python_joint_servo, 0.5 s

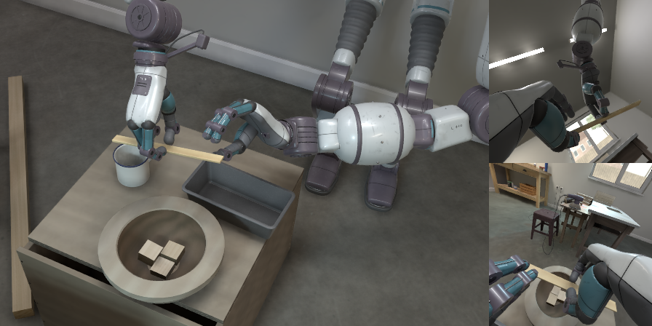R joints -27 108 33 117 39 -29 88, 688 -364 639, 3 25 -97, 99 -11 0, 5, tips 23 38 134, 27 72 135, 8 56 79. L joints 57 10 -68 91 -120 -47 117, 657 -266 661, 91 -41 -4, 5 20 -98, 33, tips 22 -31 153, 30 -84 155, 6 -85 154. Torso joints 241. Camera 1464 14 1483, -68 -18 -71, -31 95 5
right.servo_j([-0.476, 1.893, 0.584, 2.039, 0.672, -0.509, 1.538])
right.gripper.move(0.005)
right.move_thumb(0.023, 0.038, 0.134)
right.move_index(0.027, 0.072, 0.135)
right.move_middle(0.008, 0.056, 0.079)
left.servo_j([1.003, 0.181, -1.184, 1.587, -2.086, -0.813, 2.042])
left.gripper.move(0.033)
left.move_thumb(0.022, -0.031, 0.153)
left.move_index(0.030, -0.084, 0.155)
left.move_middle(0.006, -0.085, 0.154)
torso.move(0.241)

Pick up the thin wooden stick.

right.servo_j([-0.475, 1.893, 0.584, 2.039, 0.673, -0.508, 1.537])
right.gripper.move(0.000)
right.move_thumb(0.026, 0.053, 0.127)
right.move_index(0.029, 0.060, 0.129)
right.move_middle(0.008, 0.056, 0.080)
left.servo_j([1.049, 0.111, -1.211, 1.432, -2.147, -0.957, 2.154])
left.gripper.move(0.019)
left.move_thumb(0.021, -0.038, 0.153)
left.move_index(0.030, -0.077, 0.155)
left.move_middle(0.006, -0.079, 0.155)
